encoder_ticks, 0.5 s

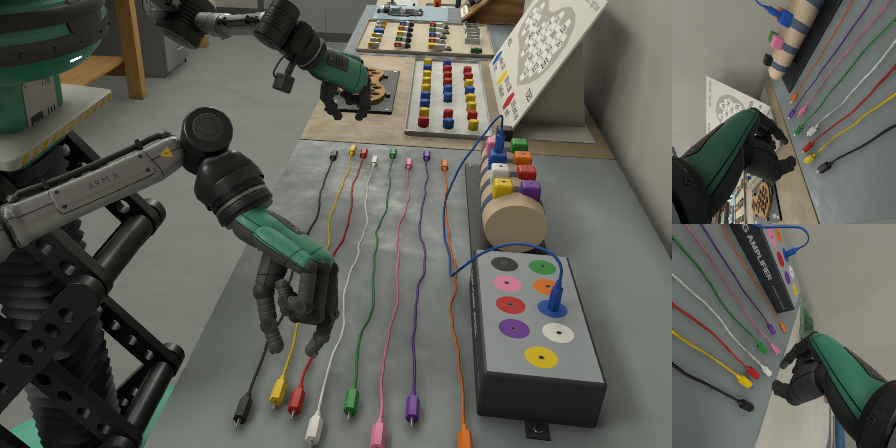R joints 13 47 -28 123 0 -88 31, 447 -306 78, 1 -50 -87, 100 -3 3, 10, tips 15 29 124, 15 65 125, 6 43 74, -10 40 66, -22 39 59. L joints 14 51 -30 129 4 -93 34, 426 300 100, 0 49 -87, -100 -4 -2, 11, tips 15 -29 124, 15 -66 126, 6 -43 74, -10 -40 66, -21 -39 60. Torso joints 310. Base. Camera 555 -814 508, -12 86 -49, 99 14 1
2192,2581,1725,3442,2052,1042,2396,10,15,29,124,15,65,125,6,43,74,-10,40,66,-22,39,59,2207,2632,1706,3511,2091,988,2439,11,15,-29,124,15,-66,126,6,-43,74,-10,-40,66,-21,-39,60,310,0,0,2048

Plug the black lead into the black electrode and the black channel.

2078,2674,1719,3510,2002,1059,2451,11,15,29,124,15,65,125,6,43,74,-10,41,66,-21,39,60,2126,2675,1663,3508,2003,1033,2479,11,16,-29,124,15,-66,125,6,-43,73,-10,-40,66,-21,-39,60,309,0,0,2048
